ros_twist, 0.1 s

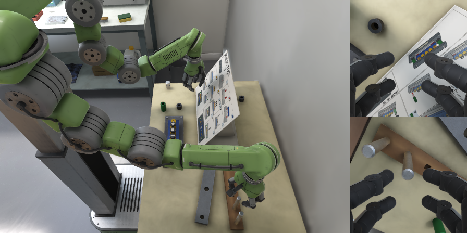R 603 -269 136, -1 0 -100, -56 83 1, 32, tips 18 -24 147, 18 24 146, -18 24 146, -18 -24 146. L 452 277 150, 0 0 -100, 75 66 0, 33, tips 19 25 147, 18 -24 146, -18 -24 147, -18 24 146. Base. Camera 413 -566 927, -5 64 -77, 100 2 -5

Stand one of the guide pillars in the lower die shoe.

right_twist: {linear: {x: 0.003, y: -0.002, z: -0.181}, angular: {x: 0.00, y: 0.00, z: 0.00}}
right_gripper: {position: 0.032}
right_thumb: {thumb_x: 0.000, thumb_y: 0.000, thumb_z: 0.000}
right_index: {index_x: 0.000, index_y: 0.000, index_z: 0.000}
right_middle: {middle_x: 0.000, middle_y: 0.000, middle_z: 0.000}
right_ring: {ring_x: 0.000, ring_y: 0.000, ring_z: 0.000}
left_twist: {linear: {x: 0.000, y: 0.000, z: 0.000}, angular: {x: 0.00, y: 0.00, z: 0.00}}
left_gripper: {position: 0.033}
left_thumb: {thumb_x: 0.000, thumb_y: 0.000, thumb_z: 0.000}
left_index: {index_x: 0.000, index_y: 0.000, index_z: 0.000}
left_middle: {middle_x: 0.000, middle_y: 0.000, middle_z: 0.000}
left_ring: {ring_x: 0.000, ring_y: 0.000, ring_z: 0.000}
cmd_vel: {linear: {x: 0.000, y: 0.000}, angular: {z: 0.00}}
